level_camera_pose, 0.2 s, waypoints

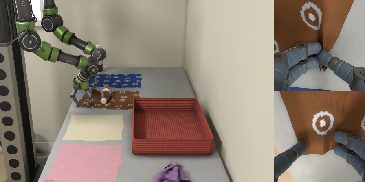R -300 771 1744, 2 100 0, 99 -2 -14, 40, tips 0 -27 144, 12 29 147, -12 29 147. L -287 773 1957, 3 100 0, -100 3 0, 0, tips 0 5 141, 12 -5 144, -12 -5 144. Base. Camera 1587, 0 37 93, 100 0 0
R425693686502600500599498486040t500500500i500500500m500500500 L428693739503600500400503500000t500500500i500500500m500500500 B500500500

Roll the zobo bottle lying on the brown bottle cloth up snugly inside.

R425693686502600500599498486022t500512497i500489497m500489497 L428693739502600500400502500000t500484490i500515492m500514493
